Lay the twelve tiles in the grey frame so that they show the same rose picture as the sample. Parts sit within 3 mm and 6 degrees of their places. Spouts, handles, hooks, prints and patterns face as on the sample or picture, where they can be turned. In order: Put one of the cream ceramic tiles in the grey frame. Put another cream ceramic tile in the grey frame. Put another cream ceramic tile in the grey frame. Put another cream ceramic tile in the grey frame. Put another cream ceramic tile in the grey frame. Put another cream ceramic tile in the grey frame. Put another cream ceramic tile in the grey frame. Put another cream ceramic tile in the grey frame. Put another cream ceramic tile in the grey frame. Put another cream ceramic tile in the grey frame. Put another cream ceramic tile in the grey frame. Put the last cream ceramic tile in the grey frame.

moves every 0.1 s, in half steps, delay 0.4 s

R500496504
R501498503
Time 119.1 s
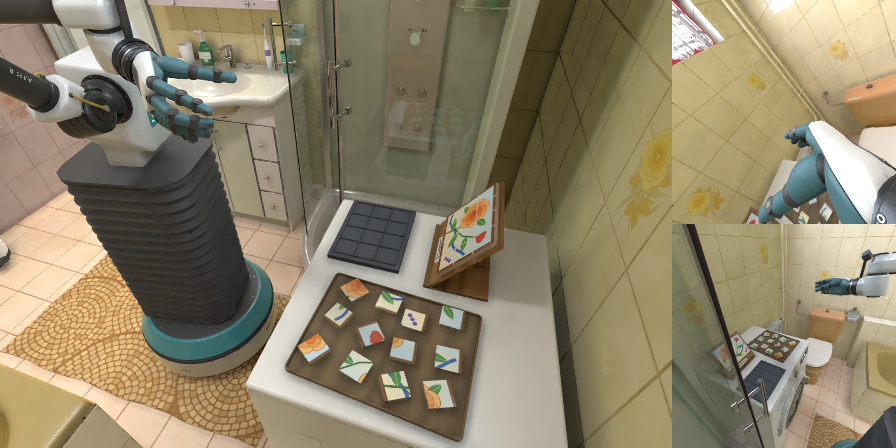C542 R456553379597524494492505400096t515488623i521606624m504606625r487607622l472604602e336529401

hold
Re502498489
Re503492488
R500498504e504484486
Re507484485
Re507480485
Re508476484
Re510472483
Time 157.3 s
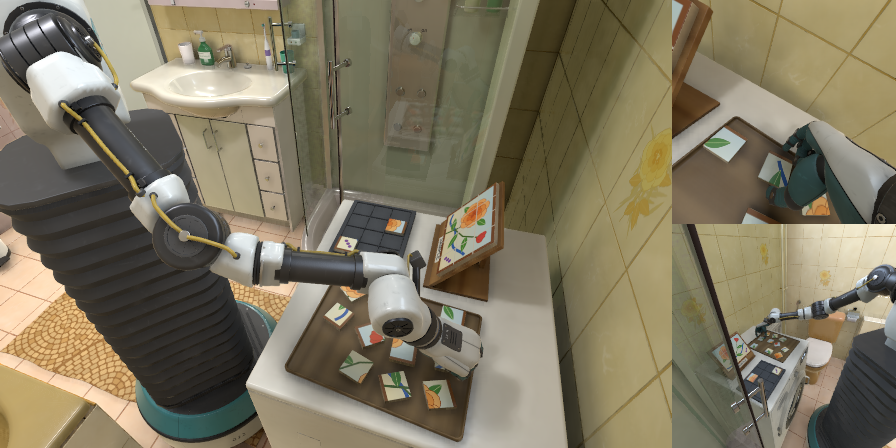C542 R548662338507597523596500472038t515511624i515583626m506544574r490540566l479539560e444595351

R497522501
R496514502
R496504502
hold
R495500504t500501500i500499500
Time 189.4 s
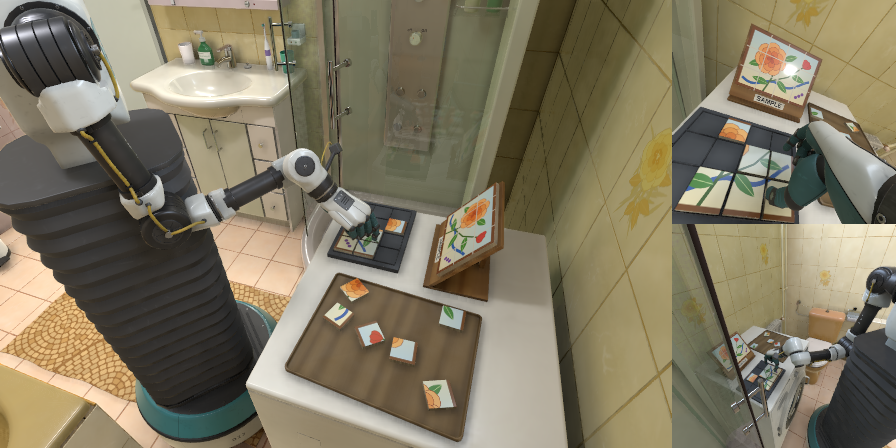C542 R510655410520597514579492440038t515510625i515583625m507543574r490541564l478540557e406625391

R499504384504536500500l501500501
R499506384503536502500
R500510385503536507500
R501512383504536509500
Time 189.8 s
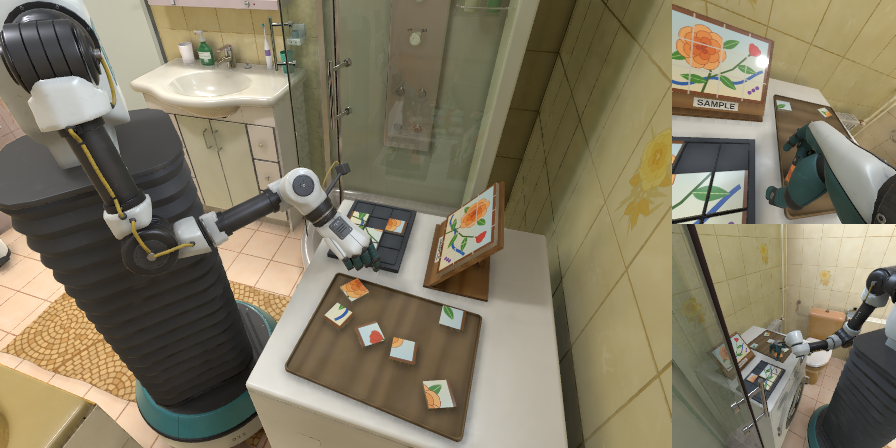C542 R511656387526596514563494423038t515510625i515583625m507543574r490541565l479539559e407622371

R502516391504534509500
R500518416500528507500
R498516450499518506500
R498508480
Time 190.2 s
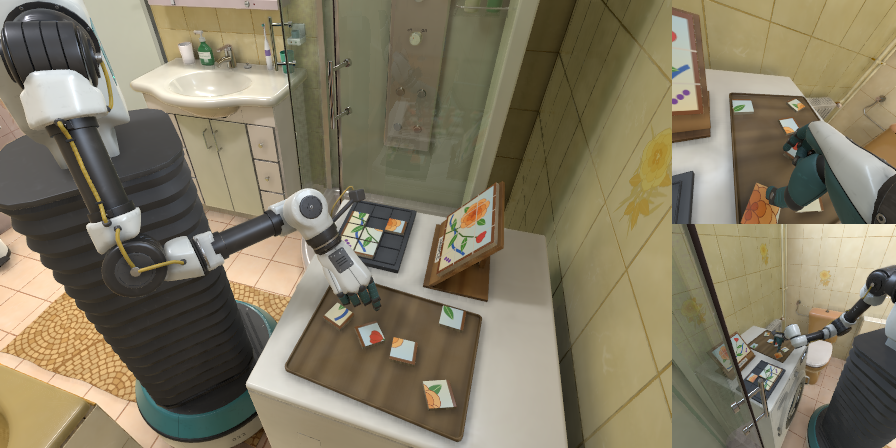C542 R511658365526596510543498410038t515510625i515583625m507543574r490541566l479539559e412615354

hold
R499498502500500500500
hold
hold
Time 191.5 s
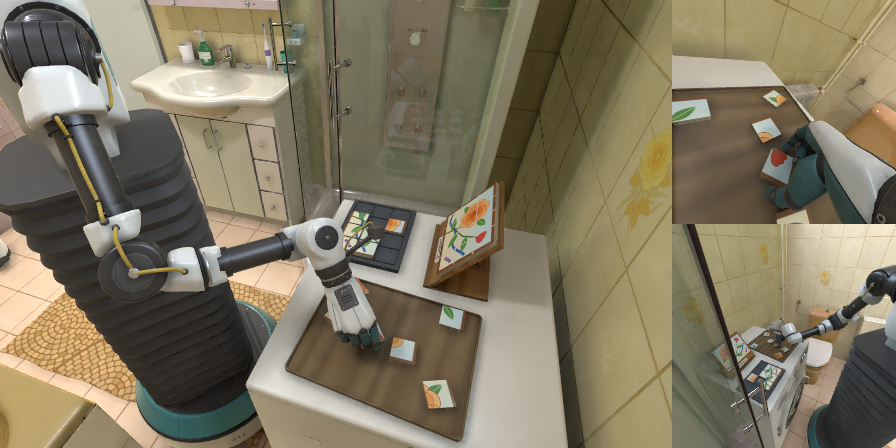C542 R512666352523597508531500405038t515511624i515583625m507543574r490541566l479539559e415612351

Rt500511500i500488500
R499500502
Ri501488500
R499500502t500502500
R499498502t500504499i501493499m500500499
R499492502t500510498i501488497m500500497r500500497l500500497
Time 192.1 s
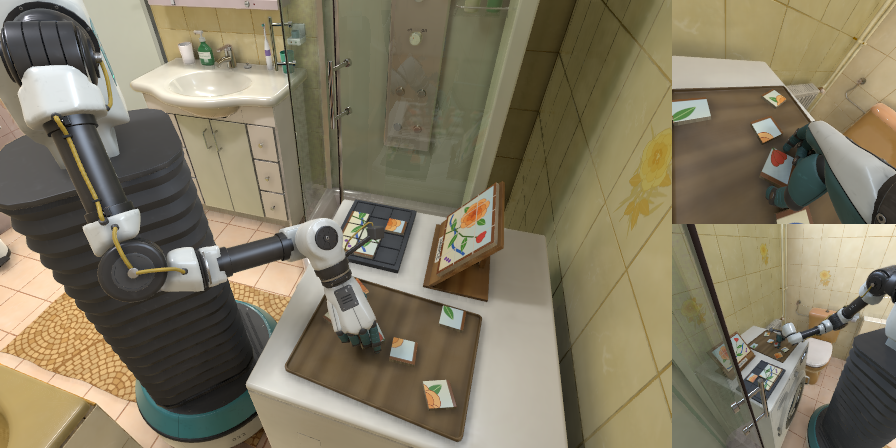C542 R512666352523597508531500405033t515513625i514579626m507543574r490541566l479539559e415612351

R500482504t501515498i502485497
R500468504t501515498i502487497m500500497
R501460510499496497500t501517497i502486497m500500497r500500497l501500498
R504458524499484494500m500500497l501501498
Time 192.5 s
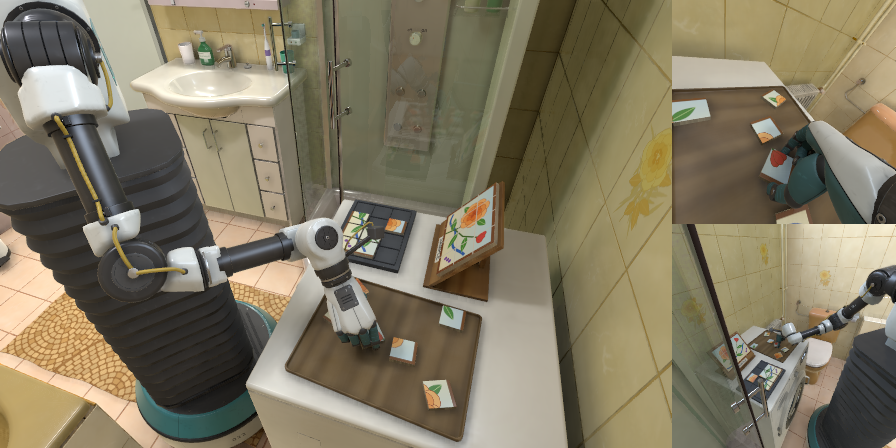C542 R511666352523597508531500405029t515515624i515574626m507543573r490541565l479539559e415612351

R510462544499466494500m500500497r500500497l501501498
R517470564497448493500t501515498i501485497m500500497r500500497l500500498
R520476574496434491500
R519484575495428492500m500500497r499501497l500500498
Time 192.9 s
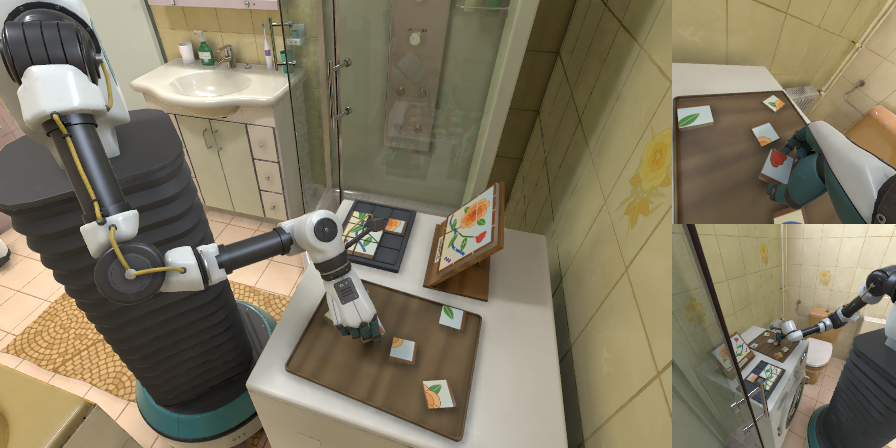C542 R512659354524597508534499406028t515516624i515574625m507543569r490541561l479540555e415610348

R518488570494426494500
R518490565495428497500
R519492561495426497500m500501498r500501499l500501499
R518492558496426500500
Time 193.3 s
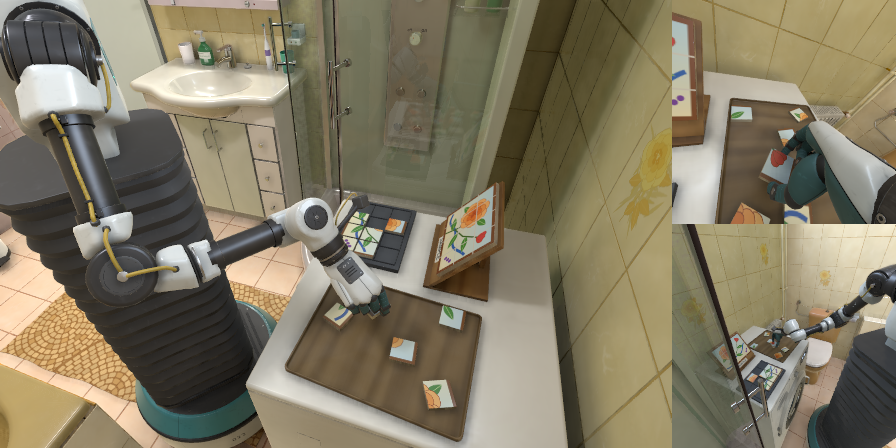C542 R515655367524596515567495426028t515516624i515574625m507543566r490541558l479540553e412610346

R518494555494428501500
R516496550494430501500m500501499r500501499l500501499
R516498547494432501500
R515498544496434502500
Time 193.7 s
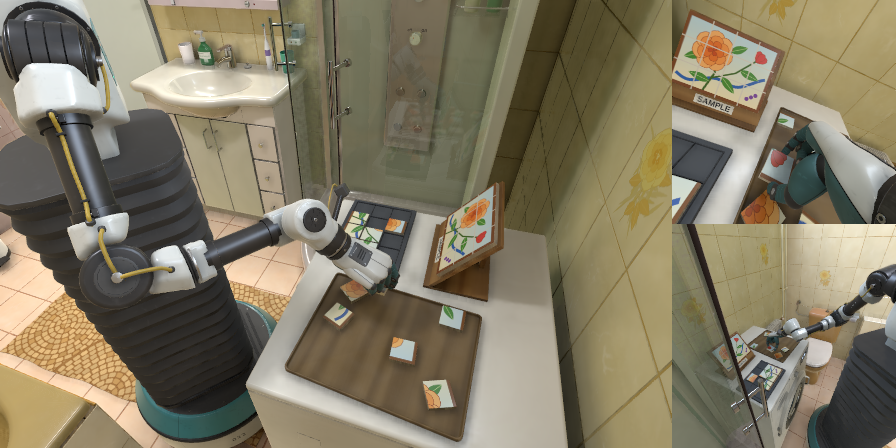C542 R518654379516596522594492466028t515516624i515574625m507544564r490542557l478541552e413608344

R514498542496438502500
R512500538496440502500
R510500537495440504500
R511500540497438505500
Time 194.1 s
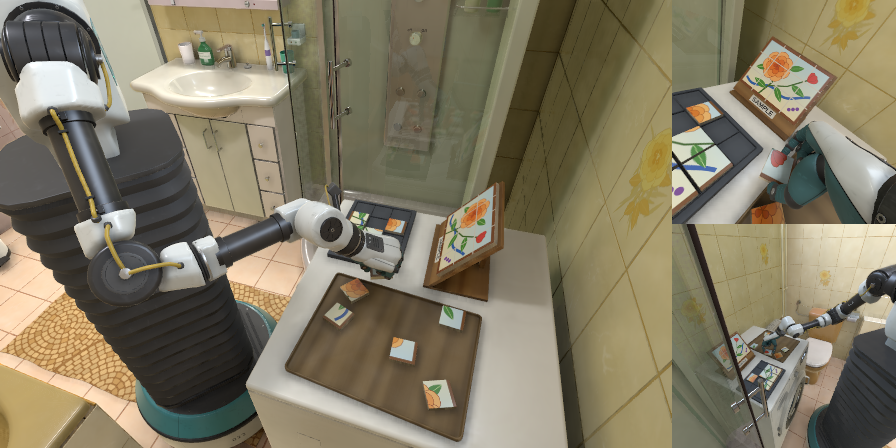C542 R521654388505597523599493510029t515516624i515574625m507545563r490543556l478542551e419606344

R511500540497438505500
R511504540498436503500
R511506540498434503500
R511508540500432504500
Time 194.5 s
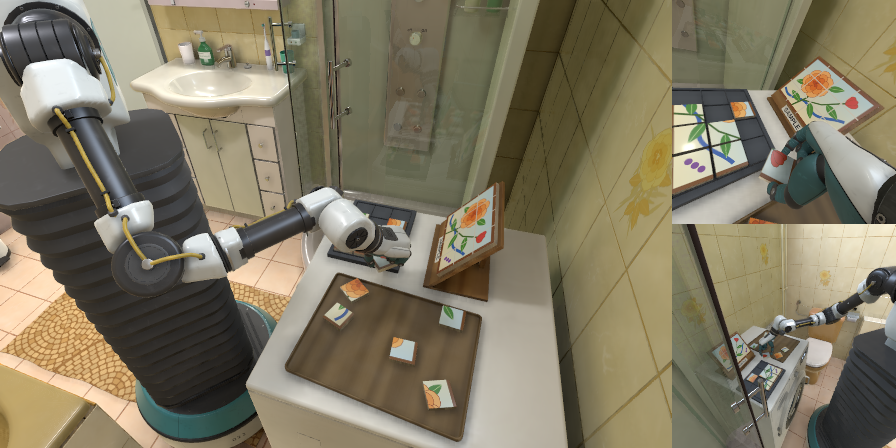C542 R523655394494598520588496547029t515516624i515573625m507545563r490543556l478542551e428605348

R510510537499436506500
R509512531500444504500
R506512525499458502500
R501512514499474502500
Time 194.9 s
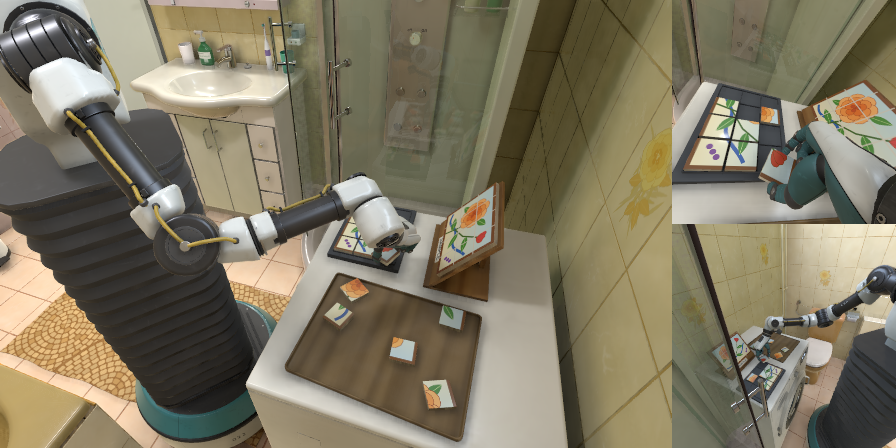C542 R525657402483598514561499579029t515516624i515573625m507545563r490543556l478542551e441604361

R496508507499486502500
hold
R497498501
hold
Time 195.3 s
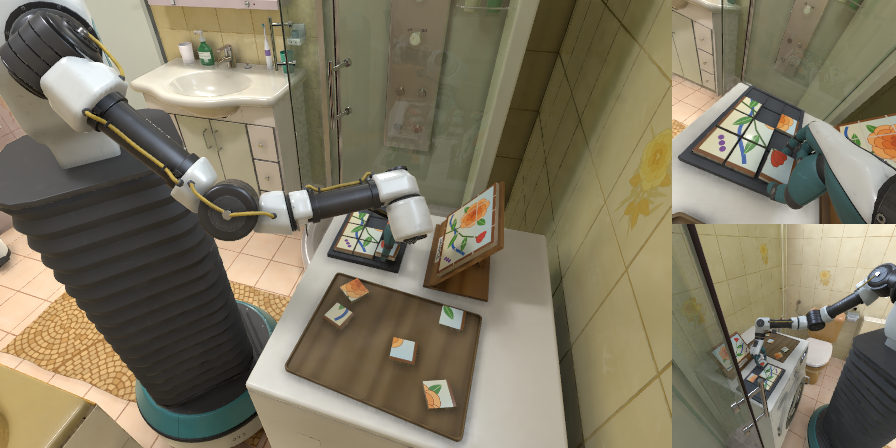C542 R526660407477597509535500594029t515516624i515574625m507545563r490543556l478542551e453599376

hold
R498502503
R497506505
R495510504
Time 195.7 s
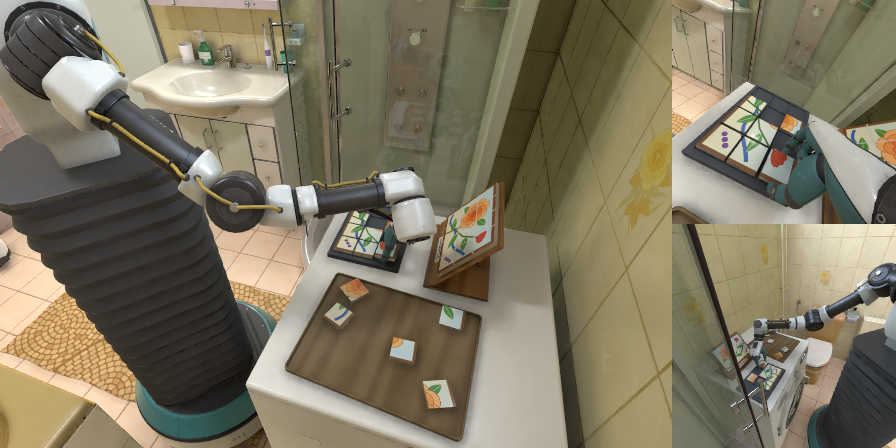C542 R526661406476597508533501595029t515516624i515573625m507545563r490543556l478542551e454598377

R496510502
hold
R497500501
hold
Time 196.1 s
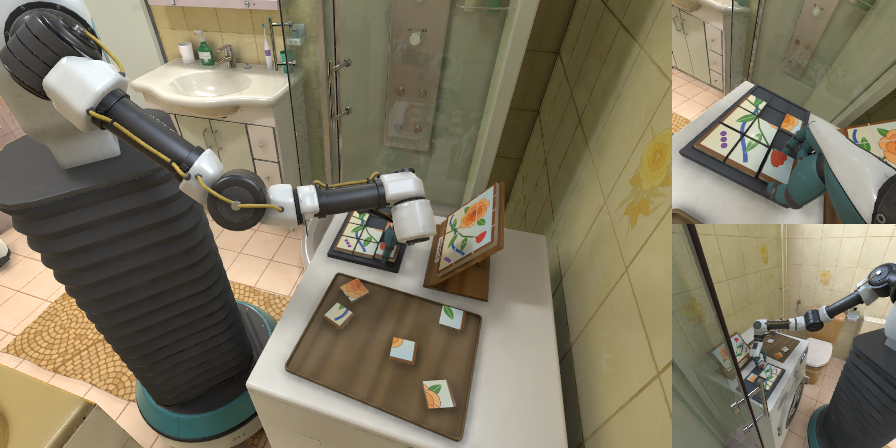C542 R526662407476597508533501594029t515516624i515573625m507545563r490543556l478542551e454598378

hold
R496498500t500508499i501492499
Rt499500500i500499500
Rt500498500i500502500
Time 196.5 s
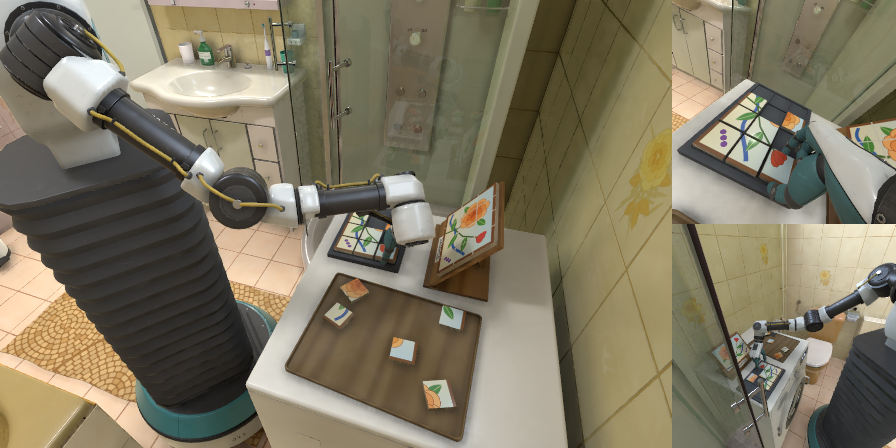C542 R526663407477597508533500594030t515515624i514574625m507545563r490543556l478542551e455598379

R497494501t500496500i500504500
R497478501t500493500i500509500m500499503r500499502l500499501
R496460500499498497500i500510500m500499506r500497503l501498505
R490456496498492492500t500498500i501506500r500498506l500499503
R484464492498484485500t500501500i501501500m500500506r500499504l501498505
R473476479495468474500m500500505l500499504
R463482465494452461500i500499500m500499505r500500502
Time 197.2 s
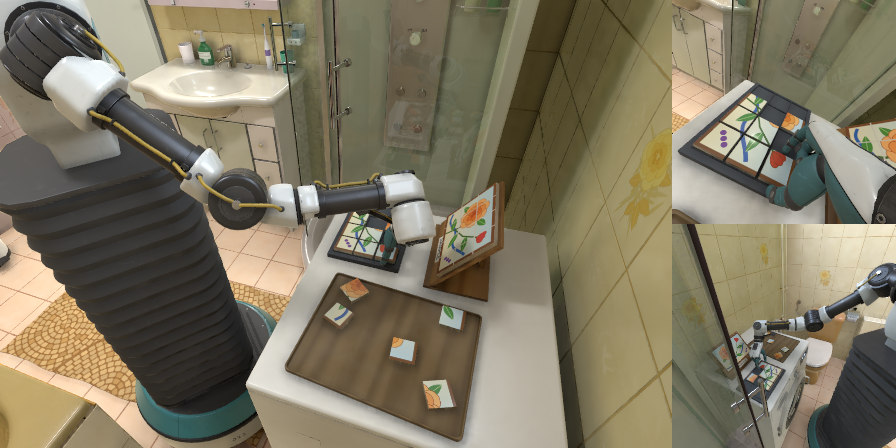C542 R526660407477597507533501595039t515509624i514582625m507544565r490541558l478541552e454599377

R454488457492442455500r500500502l500500502
R448494451493440454500r500500502l501500502
R445500445497440456500r500500502
R440506437500438458500r500500502
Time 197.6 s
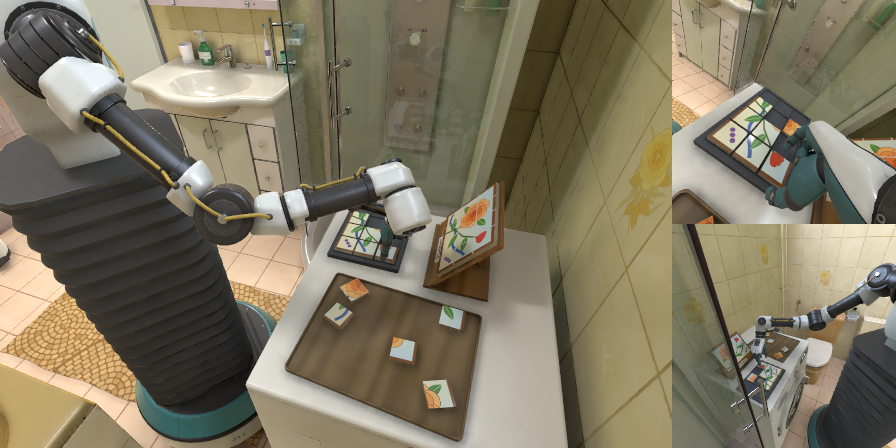C542 R523656403492600502515499599039t515510624i515584625m507544572r490540562l478539558e447602368

R436514428507438466500r500500502
R437524423512442477500
R450528436513456487500
R470528461509476496500
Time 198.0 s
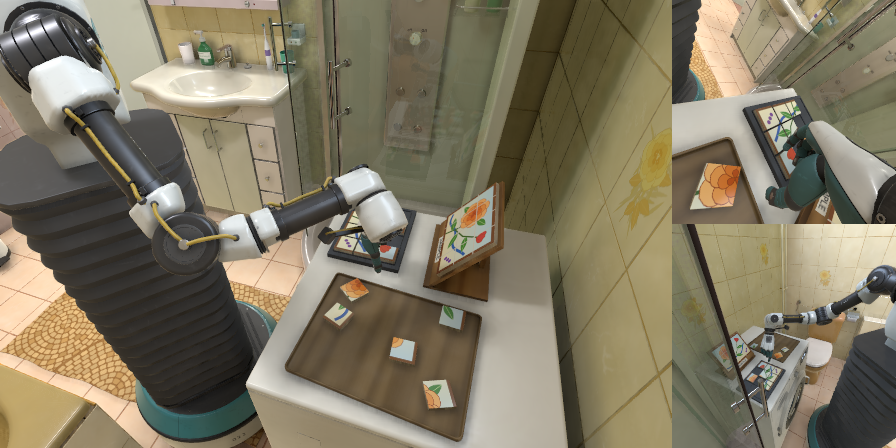C542 R514656392522598502475503597039t515510624i515583625m507543574r490540565l479539560e436600350

R485516486504490500500
R495506497
hold
hold
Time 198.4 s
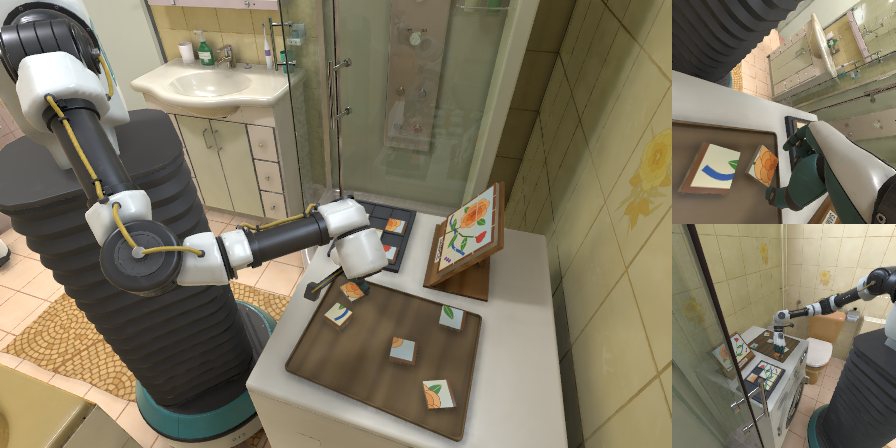C542 R505661381530594517448501586039t515510624i515583625m507543574r490540566l479539560e431593337

hold
R499508502
R498518503
R498522503
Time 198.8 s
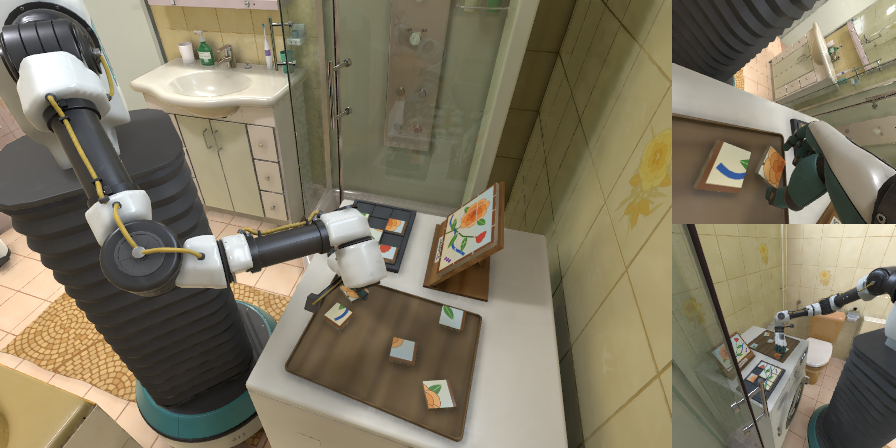C542 R504662380529594518447500585039t515510624i515583625m507543574r490540566l479539560e432593338

R500516504500500500500
hold
hold
Rt500501500
hold
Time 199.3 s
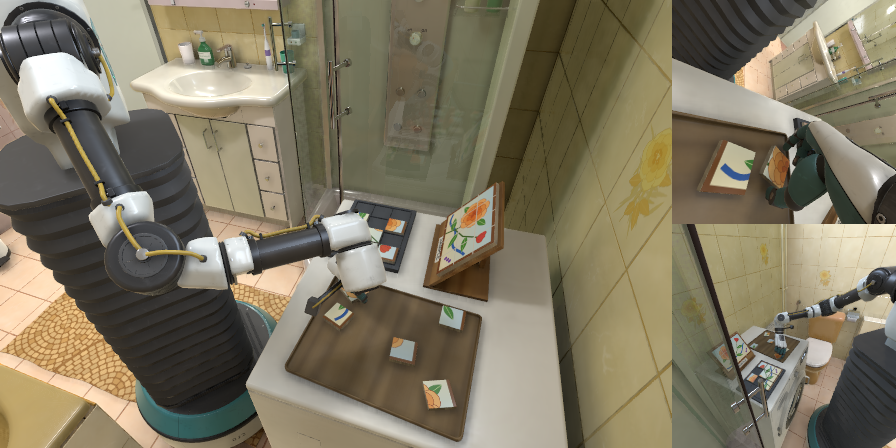C542 R504665380529594518447500585039t515510624i515583625m507543574r490540566l479539560e432596340

hold
Rt500512500i500488500
R499500502
Ri500488500
R497498501t501502500
R497494501t501504499i501494499l500500499
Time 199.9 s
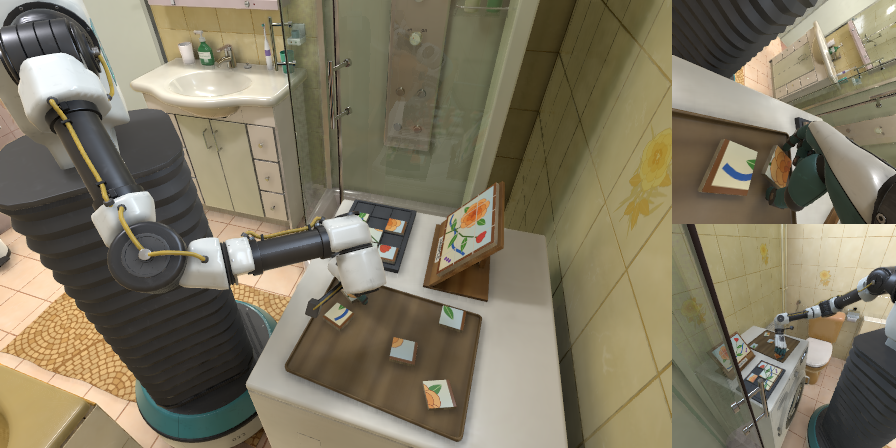C542 R504666381529594518447500585037t514511624i515582625m507543574r490540566l479539560e432596341

R499486502t502510498i502489498m500500497r500500497l500500497
R499474502t501515497i502486497
R500464504m500500497r500500497
R502458515500506500500t501516498i502485497m500500497r500500497l501501498
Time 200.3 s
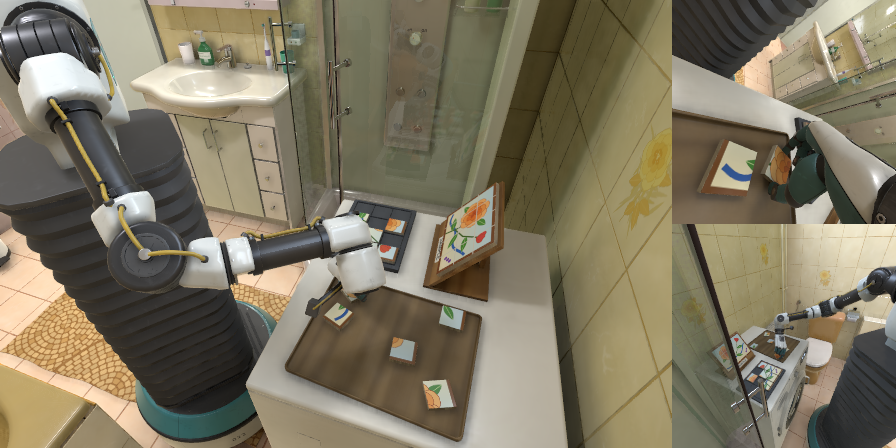C542 R504666380529594518447500585029t514516625i514575626m507543574r490540566l479539560e431596340

R508460536498516499500m500500497r500500497l501501498
R517464567495530497500m500500497l501501498
R525470593492540498500m500500497r500500497l500500498
R532474609492546498500
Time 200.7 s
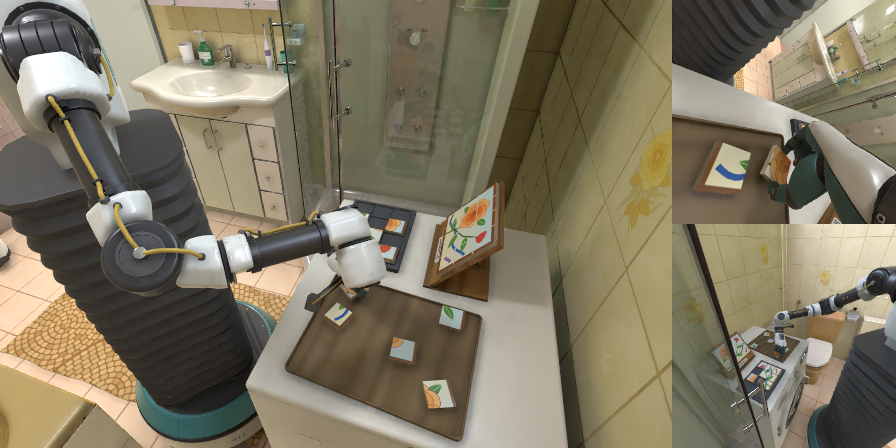C542 R505660381529594518448500585027t515517624i515574625m507543570r490540562l479539556e432593337

R532480612492550498500m500500497r500501497l500500498
R533486610492550498500
R533490607492550498500
R534494608491548499500m500501498r499501499l500501499
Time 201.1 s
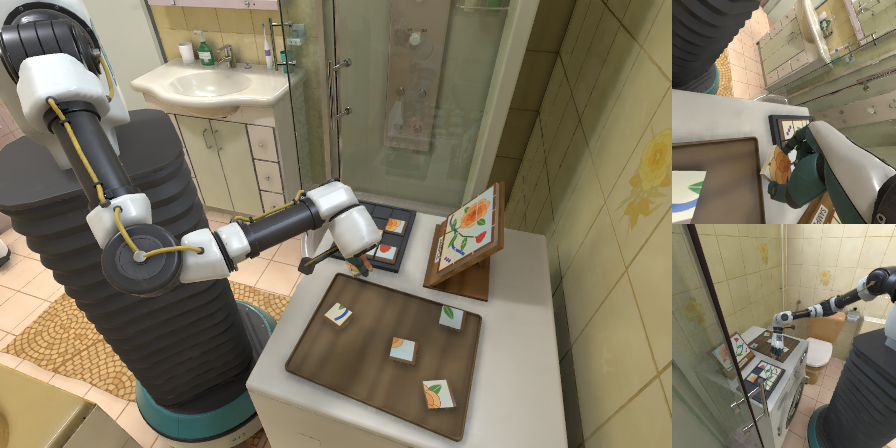C542 R509655396533594506469504595027t515517624i515574625m507543566r491540559l479540554e430599343

R534500608491550499500
R534510608490550501500
R532520604490548501500m500501499r500501499l500501499
R523526577491534499500
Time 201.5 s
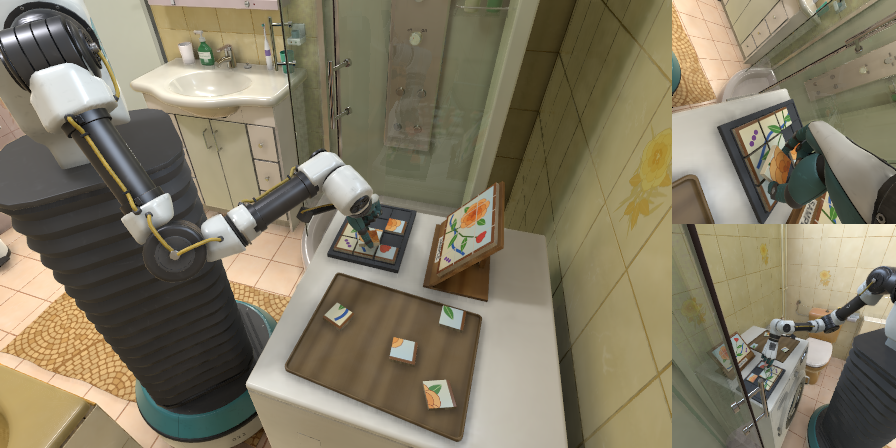C542 R515653416533594491501509600027t515517624i515574625m507543564r490541557l479540552e429615369

R512526545494520499500
R502518515
hold
hold
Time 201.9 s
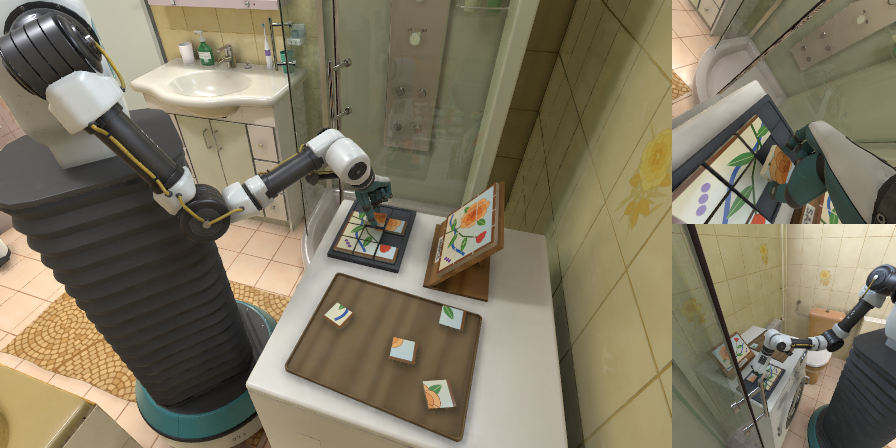C542 R521656434528593477530515594028t515517624i515574625m507545562r490542556l478542551e429618398

hold
hold
R498504503
R496510502
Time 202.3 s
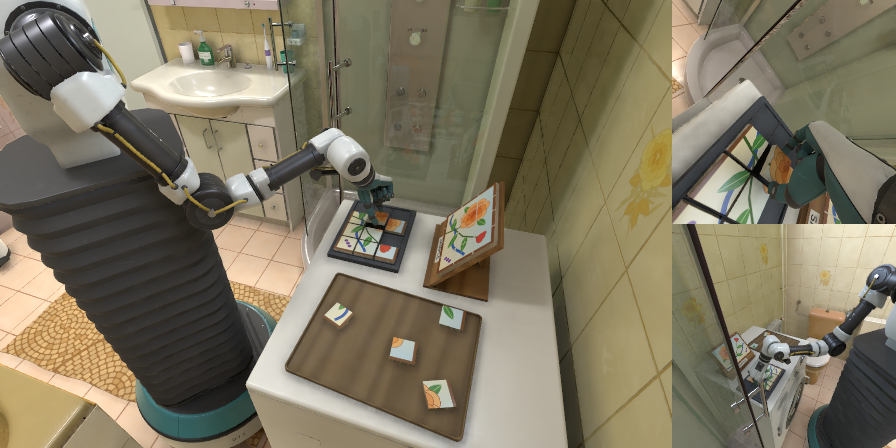C542 R522659436527593474533516593028t515517624i515574625m507545562r490542556l478542551e429618402

R496514502
R497514501
hold
hold
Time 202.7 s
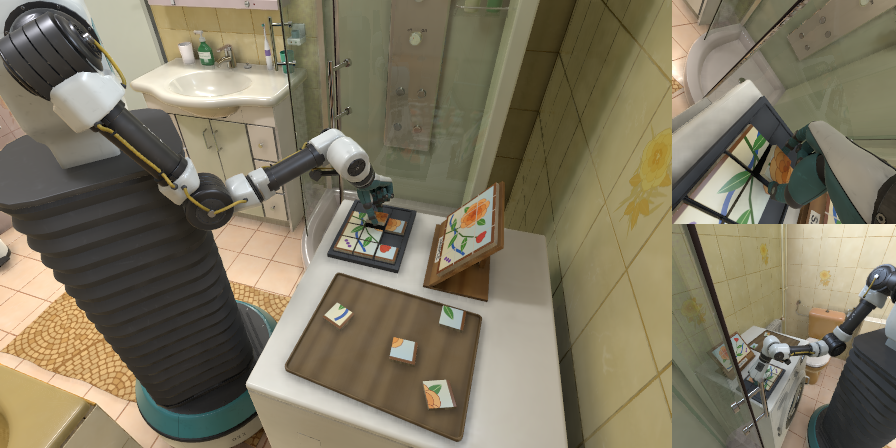C542 R522660436527593475533516593028t515517624i515574625m507545562r490542556l478542551e428618402

hold
R497498501t501512498i501489498r500501500
R497500501t500504500i500496500r500501500
Rt500499500i500501500r500499500
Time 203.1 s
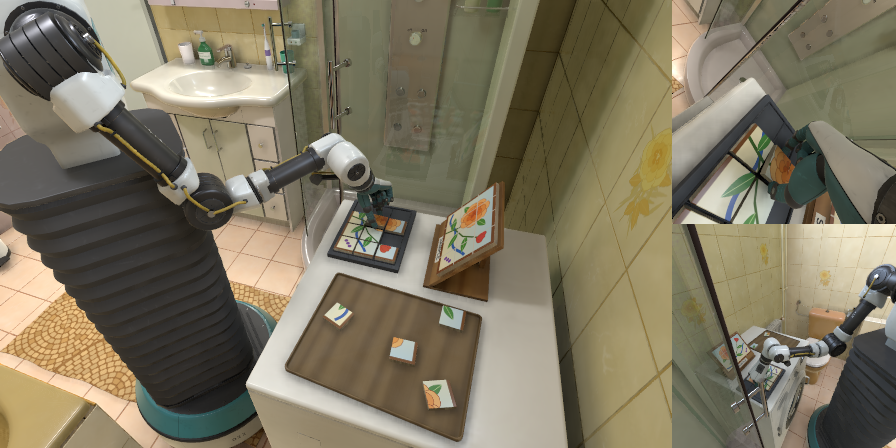C542 R522662436527593475533516593028t515517624i515574625m507545562r490542556l478542551e428618402

R497494501t500497500i500503500r500499500
R497478501t500496500i500506500
R496462500500502500500t500494500i500509500m500499505r500499504l501498502
R488456488502504497500t500496500i500507500m500498507l500499503
R476468471505510496500i500503500m500498508r500499508l501498506
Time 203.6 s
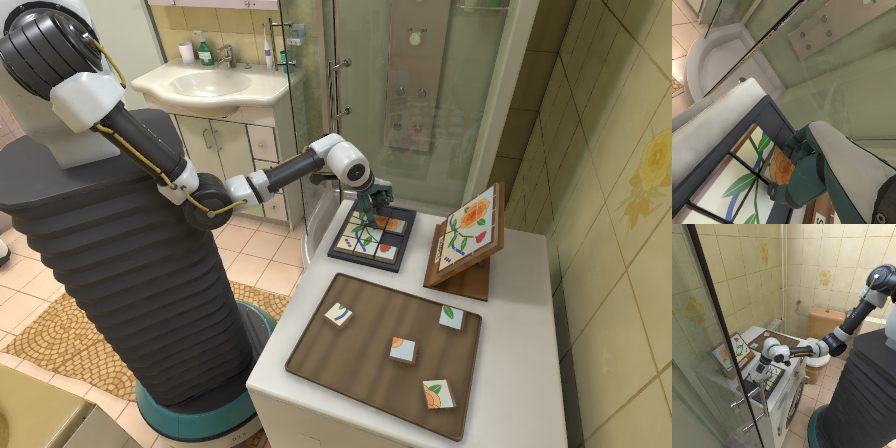C542 R522662436527593475533516593031t515514625i515576625m507545562r490542556l478542551e428618402

R459480442511520493500m500500506l500499504
R446486415517530492500t501501500m500500505
R450490394524538491500r500500502l500500502
R463492385531544496500r500500502
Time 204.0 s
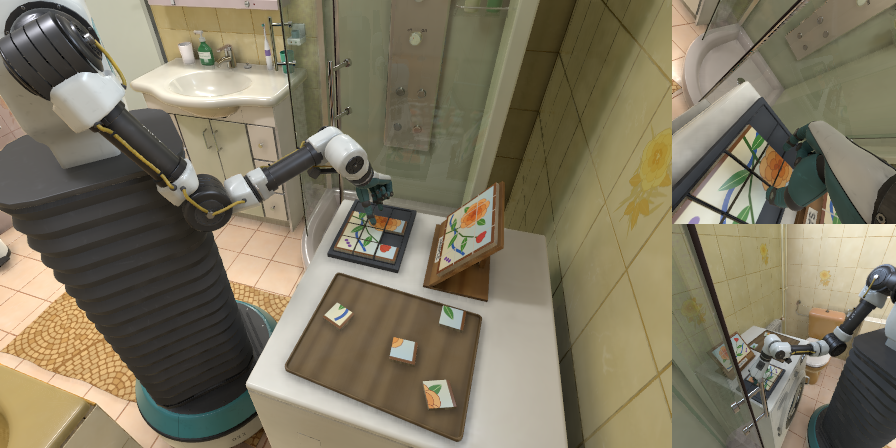C542 R520656434528593475536514592039t514510625i515584625m507543569r490541561l478540554e426619399

R483496384535548500500
R499498387539550505500l500500501
R521500393542552507500
R538502397545554511500
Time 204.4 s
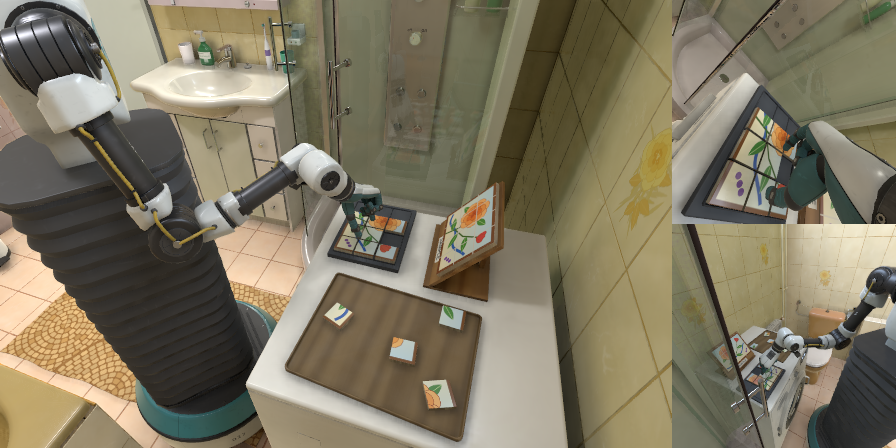C542 R512655416527595483557499582038t515510625i515583625m507543574r490540565l478540558e414621375

R555504400544556513500l501500501
R566506404542556516500
R576508411539558517500
R585506416537558516500
